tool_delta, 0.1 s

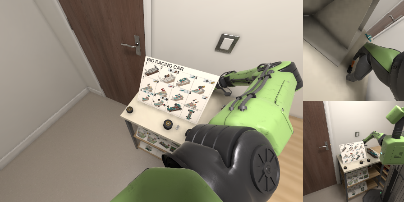R 352 609 523, 5 99 13, -94 0 35, 39, tips 15 10 125, 15 84 125, 6 44 74, -10 40 66. Base. Head -38 52. Camera 630, 0 79 61, 100 0 0

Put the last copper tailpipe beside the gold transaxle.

R500500504500500500499t500500500i500500500m500500500r500500500 B500500500
